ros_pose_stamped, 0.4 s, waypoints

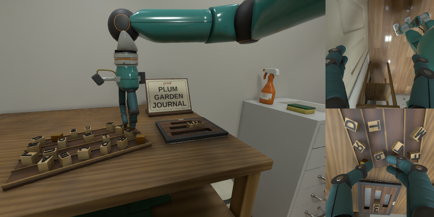R 490 -267 60, 0 0 -100, 94 -35 1, 26, tips 0 -22 145, 12 21 147, -12 21 146. L 194 339 275, 1 0 -100, -50 -87 -1, 126, tips 0 75 145, 12 -74 147, -12 -74 147. Base. Head -46 16. Camera 169 -67 199, 67 -69 -27, -72 -70 0
right_pose: {position: {x: 0.4899, y: -0.2670, z: 0.0602}, orientation: {x: 0.821, y: 0.571, z: 0.001, w: 0.003}}
right_gripper: {position: 0.0262}
right_thumb: {thumb_x: 0.0000, thumb_y: -0.0224, thumb_z: 0.1452}
right_index: {index_x: 0.0115, index_y: 0.0207, index_z: 0.1469}
right_middle: {middle_x: -0.0115, middle_y: 0.0211, middle_z: 0.1465}
left_pose: {position: {x: 0.1935, y: 0.3392, z: 0.2752}, orientation: {x: -0.966, y: 0.260, z: -0.003, w: 0.003}}
left_gripper: {position: 0.1261}
left_thumb: {thumb_x: 0.0000, thumb_y: 0.0751, thumb_z: 0.1454}
left_index: {index_x: 0.0115, index_y: -0.0741, index_z: 0.1465}
left_middle: {middle_x: -0.0115, middle_y: -0.0741, middle_z: 0.1465}
base: {forward: 0.0000, left: 0.0000, turn_left: 0.000}
head: {pan: -0.799, tilt: 0.276}

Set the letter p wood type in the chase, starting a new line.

right_pose: {position: {x: 0.4883, y: -0.2646, z: 0.0405}, orientation: {x: 0.823, y: 0.567, z: 0.014, w: 0.001}}
right_gripper: {position: 0.0259}
right_thumb: {thumb_x: 0.0000, thumb_y: -0.0225, thumb_z: 0.1452}
right_index: {index_x: 0.0115, index_y: 0.0205, index_z: 0.1469}
right_middle: {middle_x: -0.0115, middle_y: 0.0212, middle_z: 0.1464}
left_pose: {position: {x: 0.1935, y: 0.3391, z: 0.2752}, orientation: {x: -0.966, y: 0.260, z: -0.003, w: 0.003}}
base: {forward: 0.0000, left: -0.0001, turn_left: 0.000}
